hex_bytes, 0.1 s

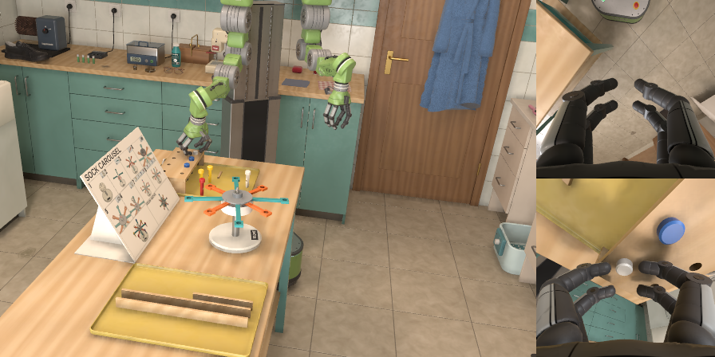R -247 874 2067, -14 96 25, -80 4 -60, 33, tips 18 -25 131, 18 24 131, -18 23 130, -18 -22 130. L 333 758 2170, 0 100 1, 83 0 55, 22, tips 18 19 147, 18 -19 147, -18 -19 146, -18 19 146. Base. Camera 1809, 3 43 90, 100 -7 0

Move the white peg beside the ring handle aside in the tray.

800800800800800800B468008008008008117F28008008008007F1801800800800800800800D2B800800800800800800800800800800800800800800800
